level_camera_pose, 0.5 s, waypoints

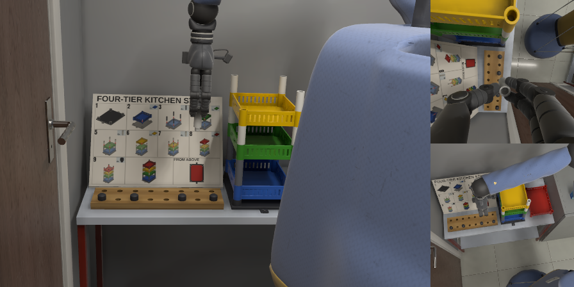R -30 344 1336, -1 100 -5, 9 -5 -99, 7, tips 0 -15 176, 15 15 178, -15 14 177. Camera 641, 2 31 95, 100 -5 0
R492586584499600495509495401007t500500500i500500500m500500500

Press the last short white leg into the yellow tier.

R516567585500600494509494401000t500528485i500475488m500478490
